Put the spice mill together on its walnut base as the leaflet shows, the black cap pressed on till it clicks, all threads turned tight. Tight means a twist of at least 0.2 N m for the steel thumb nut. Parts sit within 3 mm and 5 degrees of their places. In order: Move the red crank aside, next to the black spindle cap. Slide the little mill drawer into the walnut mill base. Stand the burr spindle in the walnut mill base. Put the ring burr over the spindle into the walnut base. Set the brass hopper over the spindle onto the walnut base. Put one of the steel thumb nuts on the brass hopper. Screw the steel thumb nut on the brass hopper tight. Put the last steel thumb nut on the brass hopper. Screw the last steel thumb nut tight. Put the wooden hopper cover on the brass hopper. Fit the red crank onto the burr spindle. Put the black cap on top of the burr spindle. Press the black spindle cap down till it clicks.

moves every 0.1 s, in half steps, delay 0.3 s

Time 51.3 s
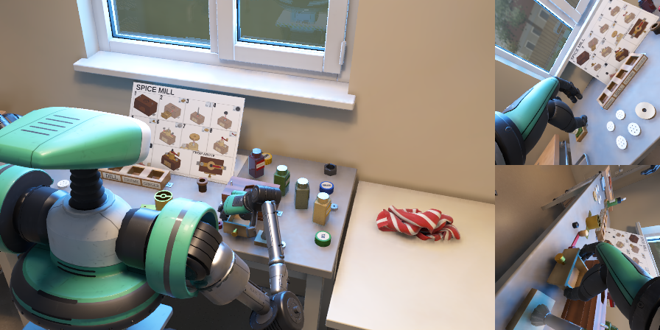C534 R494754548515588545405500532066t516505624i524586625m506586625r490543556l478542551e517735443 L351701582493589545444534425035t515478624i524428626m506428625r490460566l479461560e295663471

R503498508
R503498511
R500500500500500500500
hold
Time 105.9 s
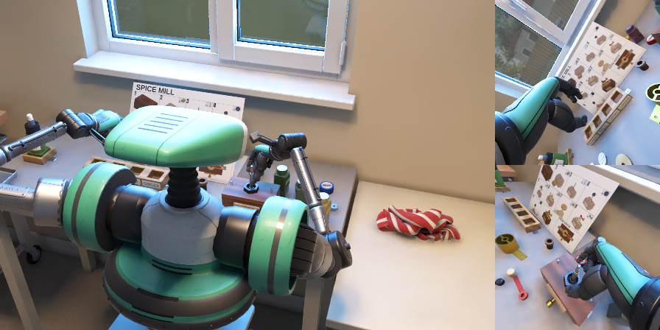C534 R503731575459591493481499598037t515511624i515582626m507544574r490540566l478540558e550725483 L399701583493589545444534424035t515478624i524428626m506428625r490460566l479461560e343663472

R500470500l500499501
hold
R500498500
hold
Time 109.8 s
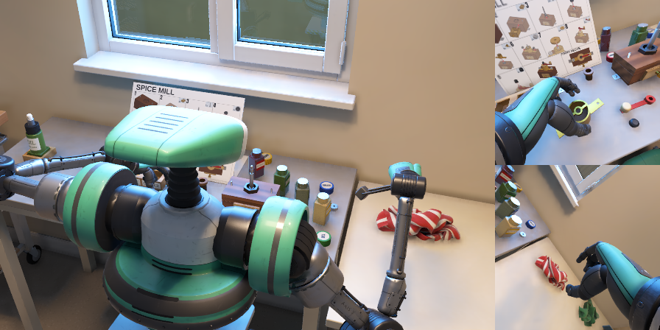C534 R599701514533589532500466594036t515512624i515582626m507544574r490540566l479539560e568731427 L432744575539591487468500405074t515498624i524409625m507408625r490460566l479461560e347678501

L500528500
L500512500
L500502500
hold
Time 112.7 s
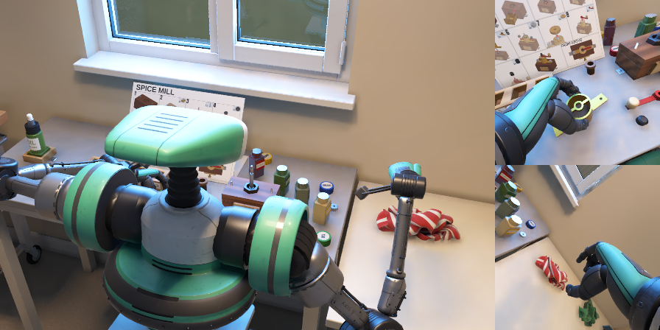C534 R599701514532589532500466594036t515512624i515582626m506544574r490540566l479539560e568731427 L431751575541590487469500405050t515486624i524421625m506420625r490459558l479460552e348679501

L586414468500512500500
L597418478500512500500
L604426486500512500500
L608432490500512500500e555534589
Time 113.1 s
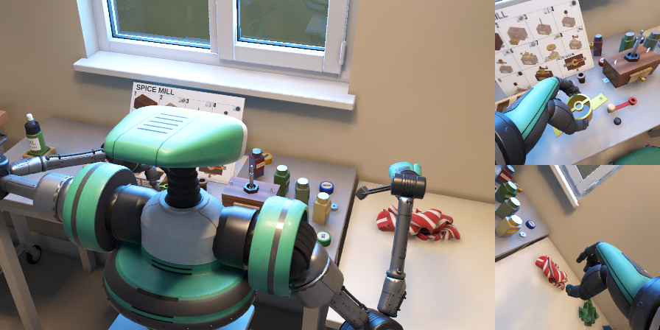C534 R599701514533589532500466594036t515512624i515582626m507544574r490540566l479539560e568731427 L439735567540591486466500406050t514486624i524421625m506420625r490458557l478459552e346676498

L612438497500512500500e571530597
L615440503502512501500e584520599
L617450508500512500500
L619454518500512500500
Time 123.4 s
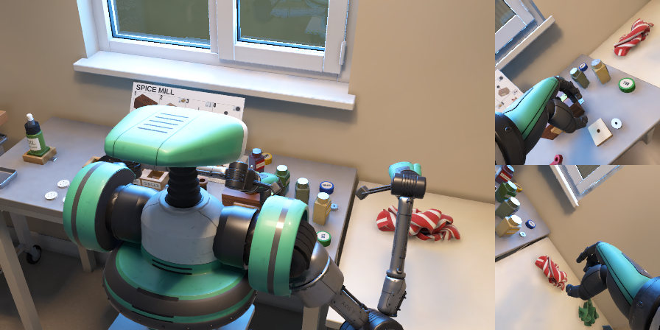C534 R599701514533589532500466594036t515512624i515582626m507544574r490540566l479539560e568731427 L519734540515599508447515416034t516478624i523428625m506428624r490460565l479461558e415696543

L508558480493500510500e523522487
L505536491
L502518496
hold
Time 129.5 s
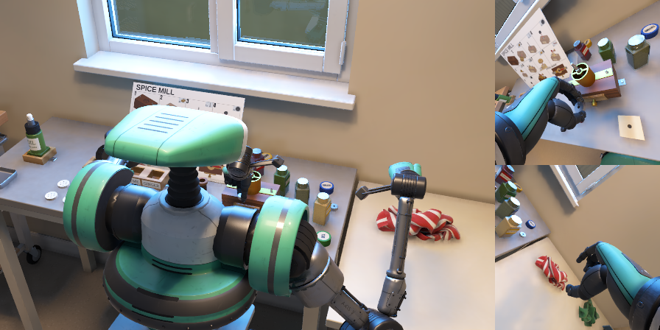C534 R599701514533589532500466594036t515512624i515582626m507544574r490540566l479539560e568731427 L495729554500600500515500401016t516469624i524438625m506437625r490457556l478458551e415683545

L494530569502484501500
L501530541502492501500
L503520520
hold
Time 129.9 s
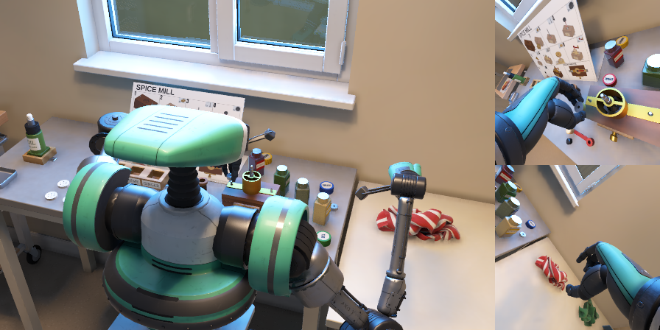C534 R599701514533589532500466594036t515512624i515582626m507544574r490540566l479539560e568731426 L487729575501600499544499410016t516469624i524438625m506437625r490457556l478458551e413676546

Lt501484495i498508497m500509496
L500500500t501485495
L500500500
Lt501484495i499508498
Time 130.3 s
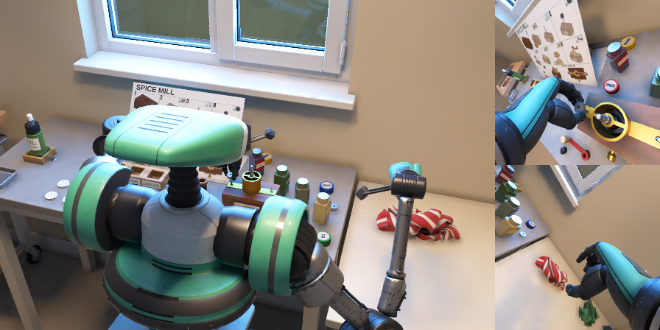C534 R599701514532589532500466594036t515512624i515582626m506544574r490540566l479539560e568731426 L487733581500600500547500412016t516469624i524438625m506437625r490457556l478458551e415678546

hold
hold
L501500498
L503502499
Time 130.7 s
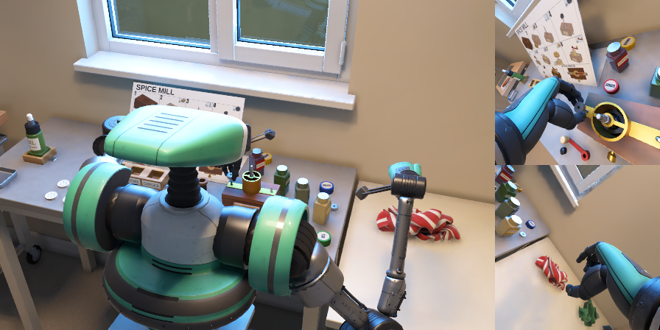C534 R599701514533589532500466594036t515512624i515582626m507544574r490540566l479539560e568731426 L487734581500600500547500412017t515470624i524438625m506437625r490457556l478458551e415678546

L504504497
L504504497
L502504496
L501504498
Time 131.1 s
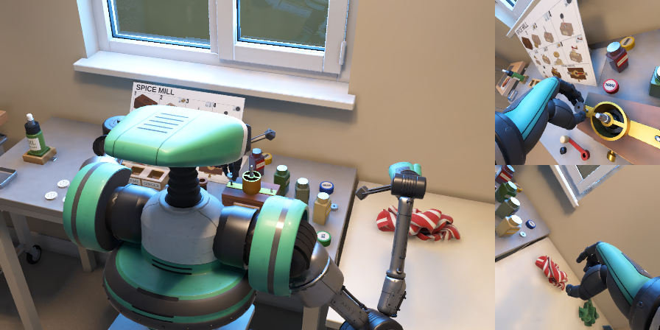C534 R599701514533589532500466594036t515512624i515582626m507544574r490540566l479539560e568731426 L487734581500600500547500412017t515470624i524439625m506437625r490457556l478458551e415678546

L501504498
L500506500
L500506500
L500506500
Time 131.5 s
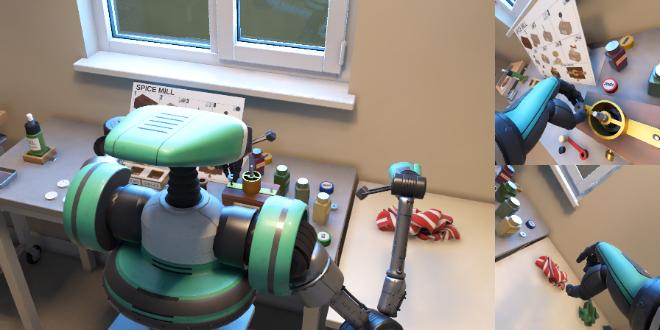C534 R599701514532589532500466594036t515512624i515582626m507544574r490540566l479539560e568731426 L488735581500600500547500412017t515470624i524439625m506437625r490457556l478458551e415678546

L500504500
L500506500
L500500500t501481494i498508497
Lt501479493i498509497m500509496
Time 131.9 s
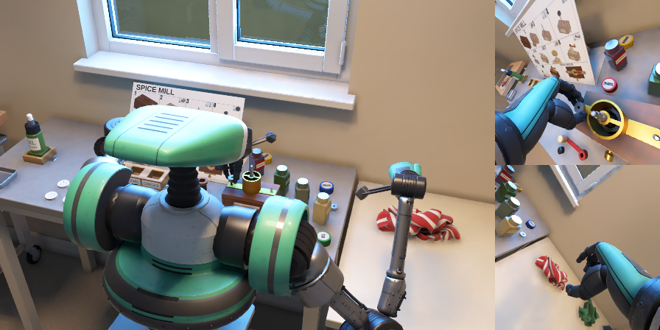C534 R599701514533589532500466594036t515512624i515582626m507544574r490540566l479539560e568731426 L488736581500600500547500412017t515470624i524439625m506437625r490457556l478458551e416679546

hold
hold
Lt502480493
hold
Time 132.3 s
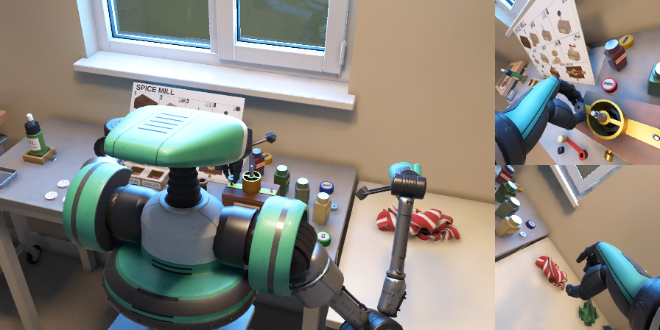C534 R599701514533589532500466594036t515512624i515582626m507544574r490540566l479539560e568731426 L488736581500600500547500412017t515470624i523439625m506437624r490457556l478458551e416679546

Lt502483495i499507498m500508497
L500502500501500498500
L498506499502500496500
L498508499t502482495m499509497
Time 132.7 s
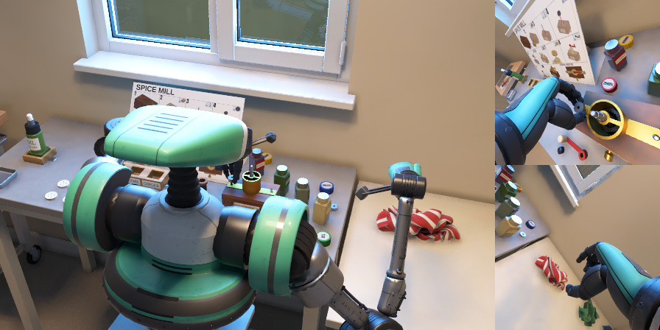C534 R599701514532589532500466594036t515512624i515582626m507544574r490540566l479539560e568731426 L488736581500600500547500412017t514470624i523439625m506437625r490457556l478458551e416679546

L500510500t503479493i499509497m499510496
L500512500t503477492i498510496m499511496
L500500500t503476491i498511496m499512495
Lm500511496
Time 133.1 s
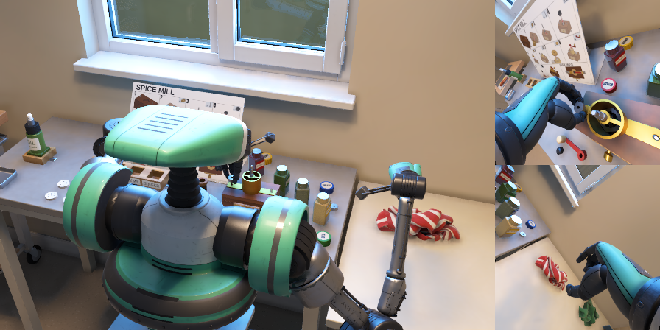C534 R599701514533589532500466594036t515512624i515582626m507544574r490540566l479539560e568731426 L488736581502600501547500412017t515470624i524439625m507437625r490457556l478458551e415679546

L499500502500500500500
hold
hold
hold
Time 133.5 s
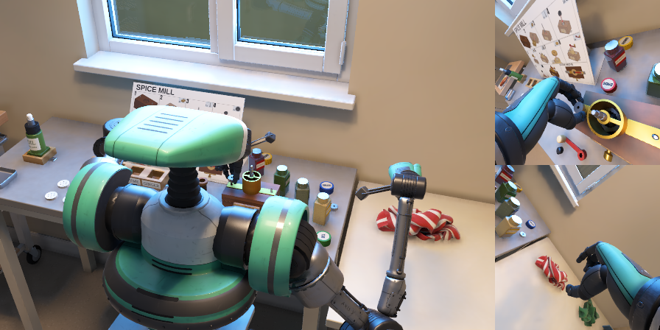C534 R599701514532589532500466594036t515512624i515582626m507544574r490540566l479539560e568731426 L488736581502600501547500412016t515469624i524439625m506437624r490457556l478458551e415679546

L500502500t503480493i498509497m499511496
Lt503483495i499507498m499509497
Lt503480493i498509497m499511496
L498504499t503478492i498510496
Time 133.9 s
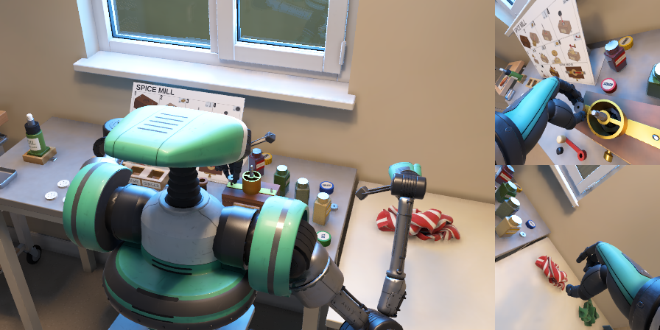C534 R599701514532589532500466594036t515512624i515582626m507544574r490540566l479539560e568731426 L488736581502600501547500412016t515469624i524439625m507437625r490457556l478458551e415679546

L500502500t503477491i498511496m500512495
L502500501
hold
L500498500
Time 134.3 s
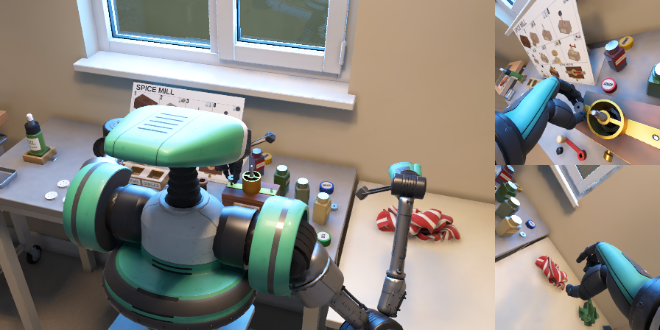C534 R599701514533589532500466594036t515512624i515582626m507544574r490540566l479539560e568731426 L488736581502600501547500412016t515469624i524439625m506437625r490457556l478458551e415680546

L499496497t501483495i499508498m499509497
L499498497t501484495i499507498
L501502498
L500504500
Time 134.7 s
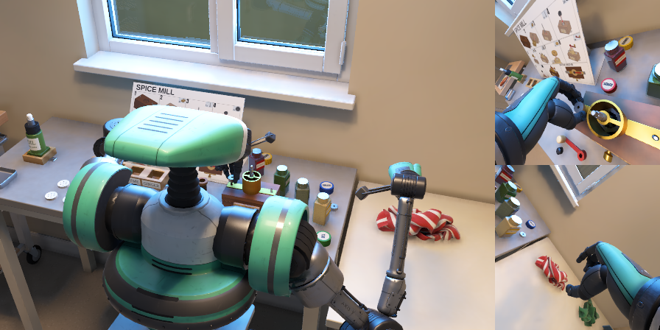C534 R599701514533589532500466594036t515512624i515582626m507544574r490540566l479539560e568731426 L488736581502600501547500412016t516469624i524439625m507437625r490457556l478458551e415680546

L500506500
Lt501481494i498509497m500510496
Lt502479493i498510497m500511496
L497502501t502476492i498511496m500512495
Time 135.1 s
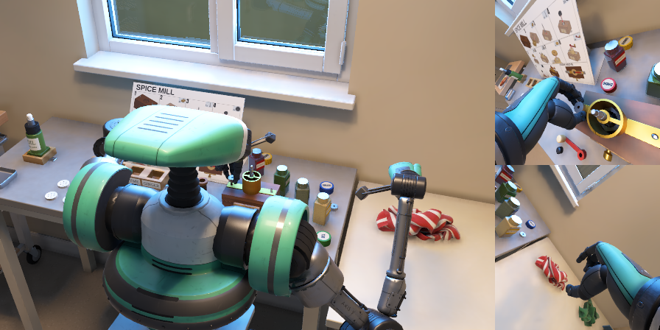C534 R599701514533589532500466594036t515512624i515582626m507544574r490540566l479539560e568731426 L488736580502600501547500412016t516469624i524439625m506437625r490457556l478458551e415680546

L495500502
hold
L498500504
L502498505
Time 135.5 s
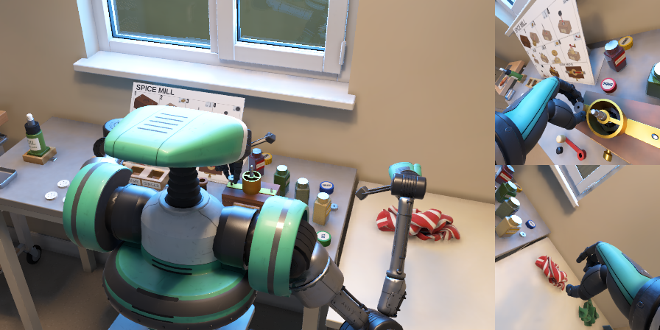C534 R599701514533589532500466594036t515512624i515582626m506544574r490540566l479539560e568731426 L488736580502600501547500412016t516469624i524439625m506437625r490457556l478458551e415680546

L501500503t502479493i498509497m499511496
L500500500t501484495i498506498m499508497
L498504499
L500504500
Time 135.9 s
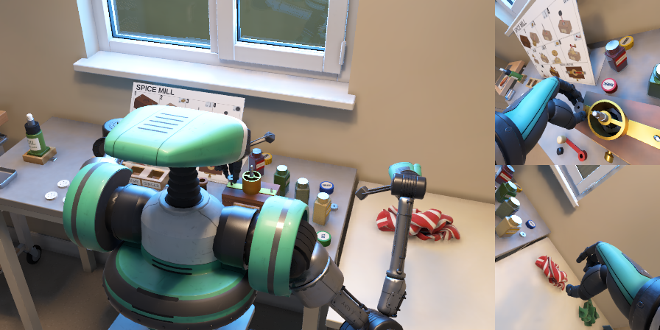C534 R599701514532589532500466594036t515512624i515582626m507544574r490540566l479539560e568731426 L487736581502600501547500412016t515469624i524439625m506437625r490457556l478458551e415680546

L500506500i499507498
L500504500
L500504500
L500504500
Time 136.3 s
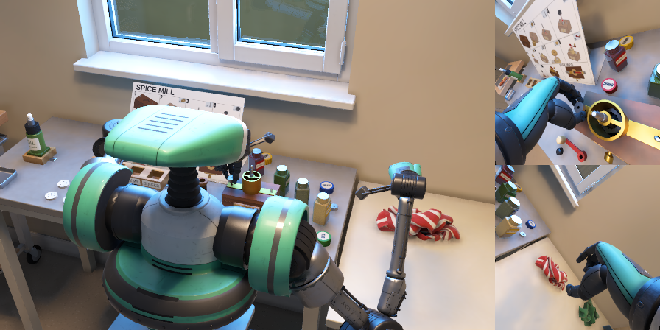C534 R599701514533589532500466594036t515512624i515582626m506544574r490540566l479539560e568731426 L487736581502600501547500412017t515470624i523438625m506437625r490457556l478458551e414680546

L500504500
L500504500
L500504500
L500504500
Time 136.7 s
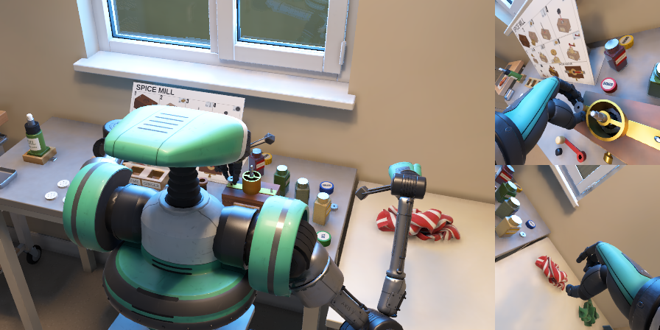C534 R599701514533589532500466594036t515512624i515582626m507544574r490540566l479539560e568731426 L487737581502600501547500412017t515469624i524438625m506437625r490457556l478458551e415680546

L500506500t501481494i499508497m500510496
Lt502479493i499509497
L500508500t502476491i498510496m500512495
hold
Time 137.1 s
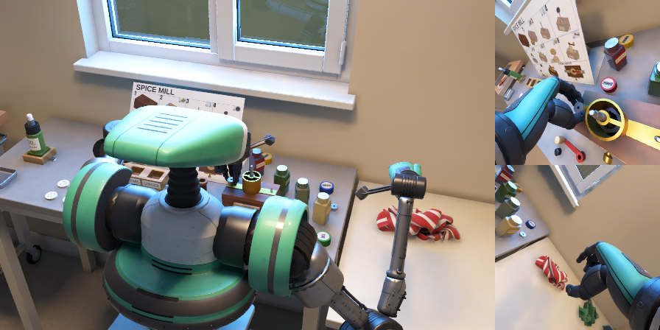C534 R599701514533589532500466594036t515512624i515582626m506544574r490540566l479539560e568731426 L487738581502600501547500412016t515470624i524439625m506437625r490457556l478458551e415681546

L500506500
hold
L500504500
hold
L500500500
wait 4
L500502500500522500500t500483494i499507498m500509496
L500504500500544500500t500484495m500508497
L500504500500558500500t500483494m500509496
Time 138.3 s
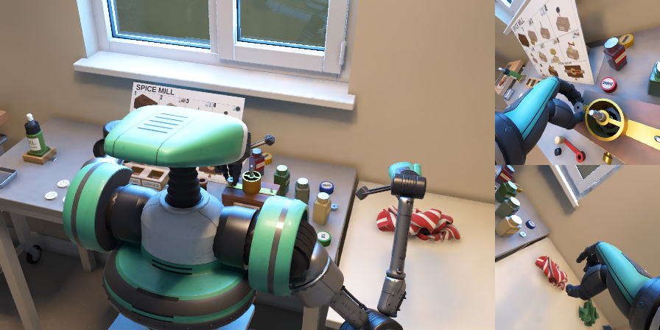C534 R599701514532589532500466594036t515512624i515582626m507544574r490540566l479539560e568731426 L487738581502600501547500412016t515469624i523439625m506437625r490457556l478458551e415681546

L500504500500558500500t501480493i499508497m500510496
L500504500500558500500t502477492i499509497m500511495e447490493
L500504500500558500500t502476491i499510497m500512495
L500504500498560499500i499509497
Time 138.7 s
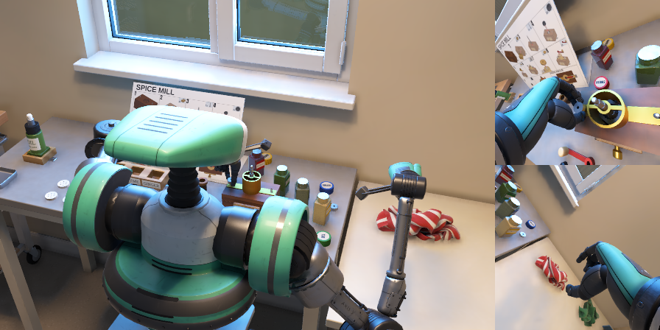C534 R599701514533589532500466594036t515512624i515582626m507544574r490540566l479539560e568731426 L487738581502600501520501402016t515470624i523439625m506437625r490457556l478458551e408680545

L500504500498556499500
L500504500500536500500
L500504500500516500500
hold
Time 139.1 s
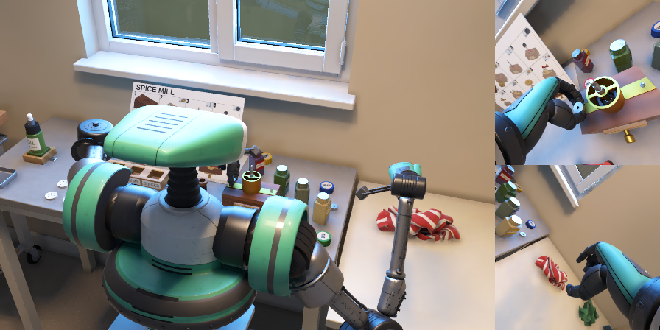C534 R599701514533589532500466594036t515512624i515582626m506544574r490540566l479539560e568730426 L487738581502600500480500402016t515470624i524440624m506437624r490457556l478458551e398679544

hold
hold
L500500500
hold
hold
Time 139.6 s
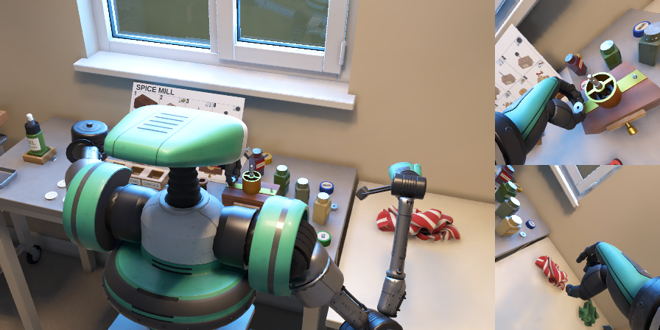C534 R599701514533589532500466594036t515512624i515582626m507544574r490540566l479539560e568730426 L487738581502600500469501405016t515469624i524440624m506437624r490457556l478458551e395679543

hold
L500500500
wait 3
Lt501483495i498506498m500508497
Lt500495499i500502499m500503499
Lt500501500i500499500m500499500
Lt500501500i500499500m500499500
Lt500501500i500498500m500498500
Lt500502500i500498500m500498500
Lt500505500i500494500m500494500r500501502l500501501
Lt500505500i500494500m500495500r500502504l501502503
Lt500503500r500503505l501502506
Li499497500r500501506l500500504
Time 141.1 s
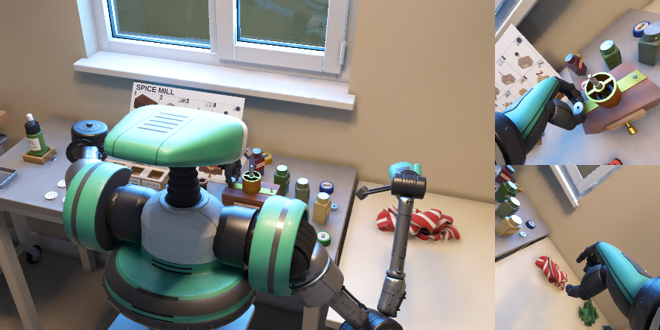C534 R599701514533589532500466594036t515512624i515582626m506544574r490540566l479539560e568730426 L487738581502600500469500405021t515472624i524437625m506434625r490457556l478458551e395679543

L504498500l500501503
L525498504501500503500r500499503l500500502
L537498510r500500502
L518500518501500503500r500500502l500500502
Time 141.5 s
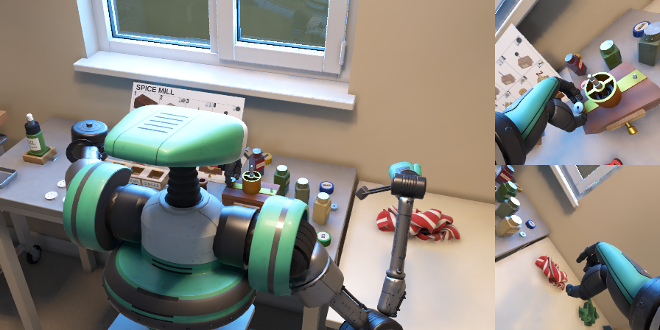C534 R599701514533589532500466594036t515512624i515582626m507544574r490540566l479539560e568730426 L487738581502600500469500405031t515477624i524431625m506430625r490460561l478460556e395679543

L483500525
L458500521r500501501
L448500509i500500501l501500501
L447502484t491496500
